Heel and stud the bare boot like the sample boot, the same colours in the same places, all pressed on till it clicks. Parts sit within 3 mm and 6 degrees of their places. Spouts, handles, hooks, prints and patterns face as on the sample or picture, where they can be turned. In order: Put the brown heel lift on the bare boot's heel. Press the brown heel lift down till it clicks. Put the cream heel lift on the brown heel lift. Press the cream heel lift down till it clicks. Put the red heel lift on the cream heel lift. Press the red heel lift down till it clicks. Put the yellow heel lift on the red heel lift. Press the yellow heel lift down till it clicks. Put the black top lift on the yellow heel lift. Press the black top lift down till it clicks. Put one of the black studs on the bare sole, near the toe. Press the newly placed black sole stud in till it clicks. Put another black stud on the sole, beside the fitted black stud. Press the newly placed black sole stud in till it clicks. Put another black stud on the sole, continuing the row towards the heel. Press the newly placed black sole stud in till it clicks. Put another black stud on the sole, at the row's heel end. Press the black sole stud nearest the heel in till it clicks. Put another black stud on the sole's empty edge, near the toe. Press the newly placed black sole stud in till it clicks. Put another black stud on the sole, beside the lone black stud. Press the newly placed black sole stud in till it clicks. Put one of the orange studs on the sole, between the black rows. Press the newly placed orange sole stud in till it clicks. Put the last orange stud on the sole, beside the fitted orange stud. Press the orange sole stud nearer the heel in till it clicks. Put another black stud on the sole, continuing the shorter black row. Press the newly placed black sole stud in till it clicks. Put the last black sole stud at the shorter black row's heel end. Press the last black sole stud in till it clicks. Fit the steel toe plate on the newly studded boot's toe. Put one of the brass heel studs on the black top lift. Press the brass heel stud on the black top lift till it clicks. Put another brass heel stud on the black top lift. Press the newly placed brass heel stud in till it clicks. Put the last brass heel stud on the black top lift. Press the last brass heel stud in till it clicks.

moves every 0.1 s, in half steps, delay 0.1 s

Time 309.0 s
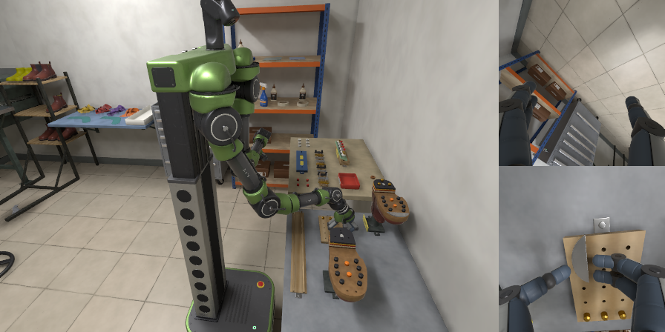C528 R601722487500600500401500516028t500477630i512522631m488522631e507645455 L506698632506588547421533449126t500575645i512426647m488426647e486652534

R499520498
R500518500t500504500i500495500m500495500
R499516498t500505500
Rt500505500i500494500m500495500
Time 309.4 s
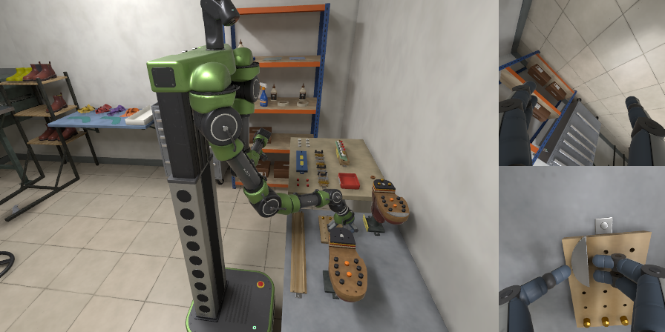C528 R601725487500600500401500516025t500478630i512520631m488520631e509645455 L506698632506588547421533449126t500575645i512426647m488426647e486652534

R497506499t500505500i500494500m500495500
Rt500501499i500499499m500499499
Rt500502498i500499498m500498498
Rt500504498i500497498m500497498
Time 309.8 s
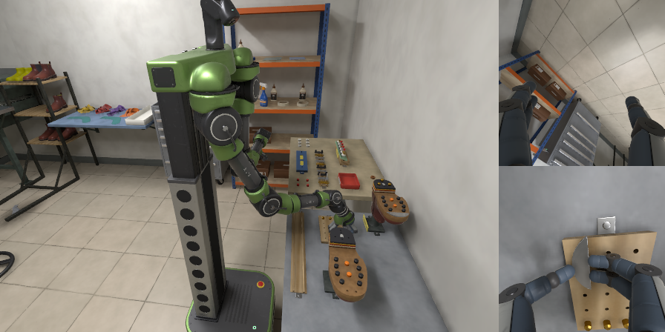C528 R601726487500600500401500516018t500482629i512516631m488516631e509644455 L506698632506588547421533449126t500575645i512426647m488426647e486652534

hold
Rm500497500
R496496497
R496492497
R496486497m500497499
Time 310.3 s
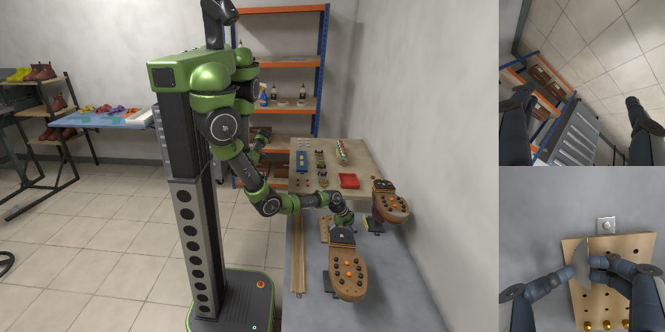C528 R601726487500600500401500515015t500483628i512516630m488516631e509645455 L506698632506588547421533449126t500575645i512426647m488426647e486652534

R497484499
Rt500503499i500498499
R500490500i500497499m500497499
Rt500504498
